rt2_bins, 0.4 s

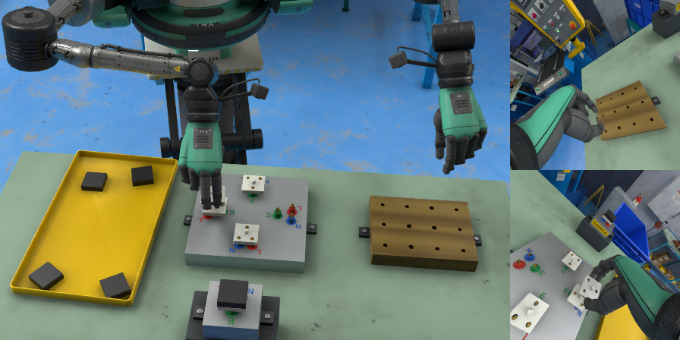R 547 -30 105, -1 0 -100, 99 -15 -1, 40, tips 15 18 125, 24 73 126, 7 73 126, -9 41 59, -21 40 54. L 587 392 164, -1 1 -100, -100 2 1, 13, tips 15 -27 124, 15 -67 126, 7 -44 74, -10 -40 66, -21 -39 60. Base. Camera 1456 -86 997, -73 11 -68, 15 99 0

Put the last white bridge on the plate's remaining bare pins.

0 138 200 126 128 127 115 186 128 128 128 128 128 128 128 128 128 128 128 128 128 128 128 128 128 128 128 128 128 221 128 128 128 128 128 128 128 128 128 128 128 128 128 128 128 128 128 128
